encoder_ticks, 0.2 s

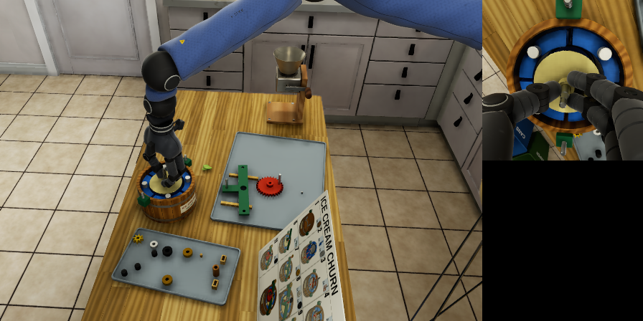R joints 98 21 -119 72 -66 9 -14, 958 -168 111, 9 -3 -100, -91 40 -10, 6, tips 0 -13 174, 15 15 178, -15 15 177. Torso joints 871. Base. Camera 581 627 947, 14 -73 -67, -98 -20 1
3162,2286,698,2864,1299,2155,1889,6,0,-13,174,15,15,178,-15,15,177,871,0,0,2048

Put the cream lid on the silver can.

3160,2288,697,2866,1299,2155,1889,7,0,-14,173,15,17,178,-15,17,177,870,0,0,2048
